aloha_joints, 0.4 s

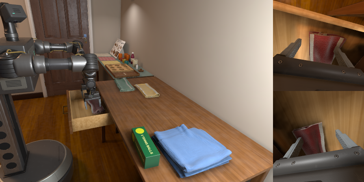R joints 91 2 -121 93 -58 -4 92, 486 -47 693, 6 0 -100, -100 1 -6, 97. L joints 89 19 -119 102 -61 -10 81, 486 159 693, 5 0 -100, 100 -1 5, 97. Torso joints 625. Base. Camera 314 -1199 1353, 39 82 -41, 91 -41 6
[1.560, 0.337, -2.077, 1.788, -1.066, -0.169, 1.412, 0.88, 1.588, 0.033, -2.120, 1.630, -1.018, -0.071, 1.602, 0.88, 0.625, 0.000, 0.000, 0.000]

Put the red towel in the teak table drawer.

[1.585, 0.331, -2.111, 1.971, -1.067, -0.450, 1.576, 0.79, 1.614, 0.004, -2.137, 1.734, -1.044, -0.305, 1.725, 0.79, 0.619, 0.000, 0.000, 0.000]
